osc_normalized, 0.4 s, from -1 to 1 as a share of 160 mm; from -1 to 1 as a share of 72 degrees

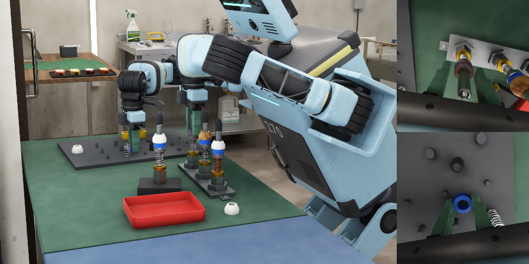R 474 -299 28, -1 0 -100, -4 100 0, 28. L 348 -98 124, 0 1 -100, 1 100 0, 41. Base. Camera 882 1385 531, -34 -91 -25, -94 35 1

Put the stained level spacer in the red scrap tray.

[0.000, 0.000, 0.000, 0.000, 0.000, 0.000, 0.98, -0.001, -0.001, -0.003, 0.000, 0.000, 0.000, 0.99, 0.000, 0.000, 0.000]
